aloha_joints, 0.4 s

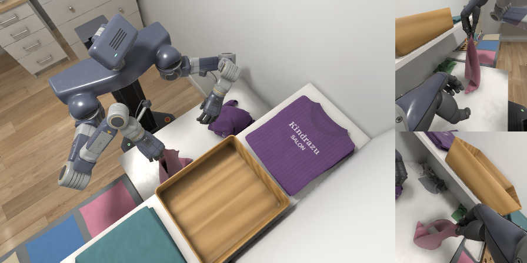R joints 28 108 -46 101 84 -109 54, 416 -61 372, 0 0 -100, 95 31 0, 0, tips 16 44 125, 22 56 127, 4 49 127, -12 47 122, -28 49 109. L joints 66 81 -45 105 118 -98 11, 354 195 300, -30 -29 -91, -70 71 0, 45, tips 15 -17 124, 21 -76 125, 4 -77 125, -13 -77 122, -28 -79 109. Torso joints 471. Base. Camera 738 -99 1286, -30 22 -93, 59 81 0
[1.159, 1.416, -0.791, 1.834, 2.061, -1.712, 0.194, 0.47, 0.015, -0.017, 0.124, 0.021, -0.076, 0.125, 0.004, -0.077, 0.125, -0.013, -0.077, 0.122, -0.028, -0.079, 0.109, 0.494, 1.889, -0.804, 1.758, 1.474, -1.898, 0.950, 0.00, 0.016, 0.044, 0.125, 0.022, 0.056, 0.127, 0.004, 0.049, 0.127, -0.012, 0.047, 0.122, -0.028, 0.049, 0.109, 0.471, 0.000, 0.000, 0.000]

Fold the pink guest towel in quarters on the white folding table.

[1.154, 1.421, -0.789, 1.832, 2.062, -1.711, 0.198, 0.47, 0.015, -0.017, 0.124, 0.021, -0.077, 0.125, 0.004, -0.077, 0.125, -0.013, -0.077, 0.122, -0.028, -0.079, 0.109, 0.494, 1.890, -0.804, 1.757, 1.475, -1.899, 0.950, 0.00, 0.022, 0.092, 0.096, 0.018, 0.023, 0.111, 0.005, 0.034, 0.118, -0.012, 0.047, 0.122, -0.028, 0.049, 0.109, 0.471, 0.000, 0.000, 0.000]
